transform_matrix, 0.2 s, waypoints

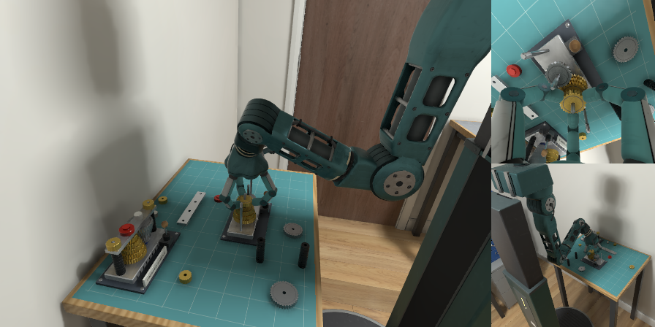R 385 -31 69, 0 0 -100, -46 89 0, 32, tips 0 -24 135, 21 12 136, -21 12 136. Base. Camera 287 497 461, 16 -87 -47, -98 -20 3
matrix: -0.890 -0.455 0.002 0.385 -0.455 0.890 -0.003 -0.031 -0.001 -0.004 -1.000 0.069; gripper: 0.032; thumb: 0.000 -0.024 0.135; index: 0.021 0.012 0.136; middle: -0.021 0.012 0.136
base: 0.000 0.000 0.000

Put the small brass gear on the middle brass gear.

matrix: -0.891 -0.454 0.004 0.385 -0.454 0.891 -0.003 -0.031 -0.002 -0.004 -1.000 0.057; gripper: 0.017; thumb: 0.000 -0.017 0.132; index: 0.011 0.005 0.129; middle: -0.011 0.006 0.129
